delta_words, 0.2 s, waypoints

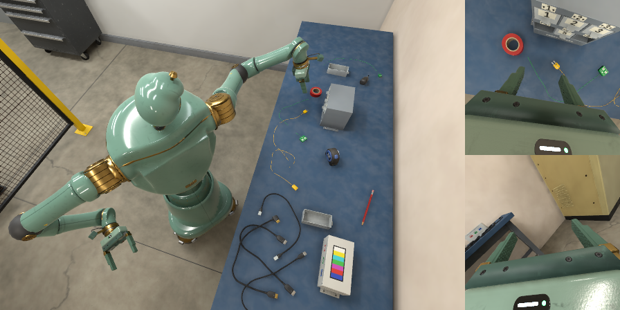R -510 1044 138, 57 7 -82, -78 36 -51, 110. L 318 877 915, 34 93 -11, -31 0 -95, 70. Base. Camera 1832, -5 86 51, 100 6 0

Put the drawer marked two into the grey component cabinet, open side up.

done
